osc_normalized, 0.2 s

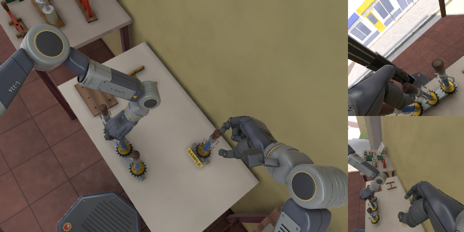R 476 -212 1391, -21 37 -90, 87 49 0, 24, tips 15 20 124, 15 74 125, 7 43 74, -10 40 66, -22 39 60. L 410 96 1057, 0 0 -100, 93 -36 0, 34, tips 20 -23 124, 25 -72 126, 5 -71 125, -10 -42 57, -22 -41 52. Base. Camera 232 -173 1946, 37 15 -92, 59 -80 10

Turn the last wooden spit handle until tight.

[0.000, -0.002, 0.000, 0.000, 0.000, 0.000, 0.51, 0.000, 0.000, 0.000, 0.000, 0.000, 0.000, 0.000, 0.000, 0.000, 0.000, 0.000, 0.000, 0.000, 0.000, 0.000, -0.004, 0.001, 0.003, 0.002, 0.001, 0.345, 0.23, -0.010, -0.013, 0.000, 0.000, 0.000, 0.000, 0.006, 0.015, 0.000, 0.001, 0.005, 0.023, -0.006, -0.002, 0.014, 0.000, 0.000, 0.000]
